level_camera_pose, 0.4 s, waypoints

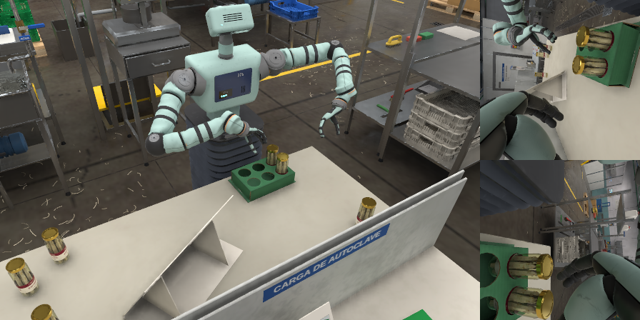R 83 886 1244, 50 84 -23, 47 -4 88, 65, tips 13 0 104, 18 78 106, 4 78 106. L 388 855 1293, 14 82 -56, 93 9 36, 64, tips 12 -1 104, 18 -78 106, 3 -78 105. Base. Camera 1088, 0 61 79, 100 0 0
R521721561550584477547496588065t500500500i500500500m500500500 L597714573514582444593509536064t500500500i500500500m500500500 B500500500

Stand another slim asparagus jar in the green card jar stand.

R496717528546583467566492574065i500499500m500501500 L597714573514582444593509536065t500501500m500499500
